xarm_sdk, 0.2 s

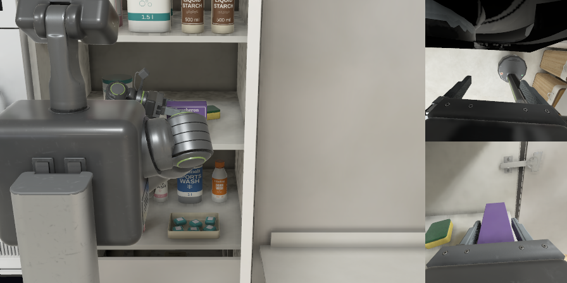R 559 -211 1327, 3 -97 -24, -100 -4 0, 68. L 311 321 1308, 0 0 -100, 0 -100 0, 110. Camera -954 -269 1788, 94 -2 -35, -1 -100 1
right.set_servo_cartesian([558.7, -211.0, 1326.6, 179.4, -76.4, -87.4])
right.set_gripper_position(525)
left.set_servo_cartesian([310.6, 320.9, 1308.5, 179.9, 0.1, 0.0])
left.set_gripper_position(850)

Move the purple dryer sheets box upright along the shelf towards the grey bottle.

right.set_servo_cartesian([559.0, -211.5, 1326.0, 179.4, -76.4, -87.4])
right.set_gripper_position(502)
left.set_servo_cartesian([310.7, 320.9, 1308.5, 180.0, 0.1, 0.0])
